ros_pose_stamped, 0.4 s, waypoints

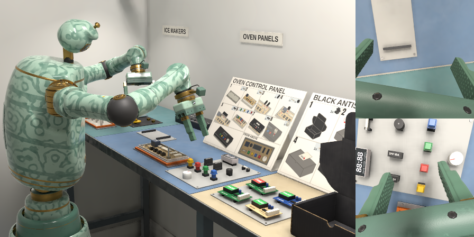R 552 -351 131, 29 -29 -91, -72 -69 -1, 63. L 405 191 152, 3 -41 -91, -100 -7 0, 110. Base. Camera 228 -1875 556, 16 96 -23, 99 -16 0
right_pose: {position: {x: 0.5520, y: -0.3514, z: 0.1312}, orientation: {x: 0.899, y: -0.384, z: 0.193, w: 0.078}}
right_gripper: {position: 0.0632}
left_pose: {position: {x: 0.4048, y: 0.1912, z: 0.1520}, orientation: {x: 0.715, y: -0.666, z: 0.156, w: 0.143}}
left_gripper: {position: 0.1097}
base: {forward: 0.0000, left: 0.0000, turn_left: 0.000}

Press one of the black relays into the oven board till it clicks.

right_pose: {position: {x: 0.6150, y: -0.3496, z: 0.0738}, orientation: {x: 0.813, y: -0.542, z: 0.178, w: 0.113}}
left_pose: {position: {x: 0.4049, y: 0.1914, z: 0.1520}, orientation: {x: 0.715, y: -0.666, z: 0.156, w: 0.144}}
base: {forward: 0.0000, left: -0.0002, turn_left: 0.000}
